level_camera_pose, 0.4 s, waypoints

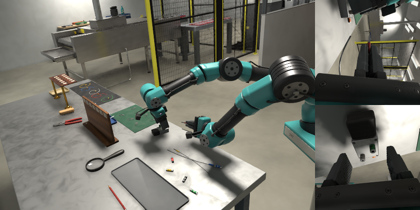R -45 621 1101, 22 97 11, -40 -1 92, 66. L 91 585 1009, -62 11 78, 17 -95 26, 4. Camera 673, -5 42 91, 99 11 0
R489655525522597511460499592066 L523646502438511578517405526004

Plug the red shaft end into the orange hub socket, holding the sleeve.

R490664526523597510462500593066 L523646502438511578517405526000
